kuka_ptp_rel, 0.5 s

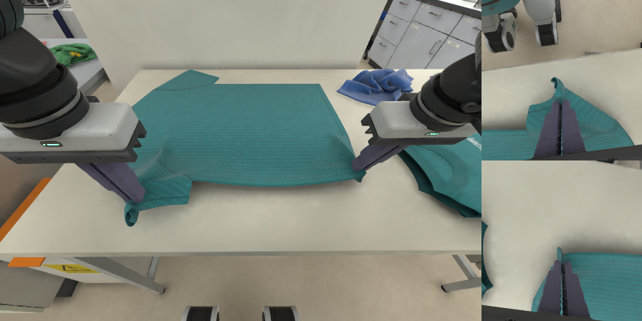R joints 110 66 -93 129 -88 89 -118, 406 -256 874, 27 1 -96, -2 100 0, 4. L joints 114 52 -86 133 -68 96 -97, 314 180 907, 9 0 -100, -2 100 0, 4. Torso joints 213. Base. Head 0 49. Camera 148 0 1179, 66 0 -75, 0 -100 0

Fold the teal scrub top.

R: PTP_REL {A1 2.69, A2 -4.11, A3 -0.69, A4 -8.07, A5 4.54, A6 2.17, A7 -3.88}
R: GRIP(1.0)
L: PTP_REL {A1 1.59, A2 -3.16, A3 1.84, A4 -11.14, A5 1.48, A6 4.89, A7 -6.60}
L: GRIP(0.7)
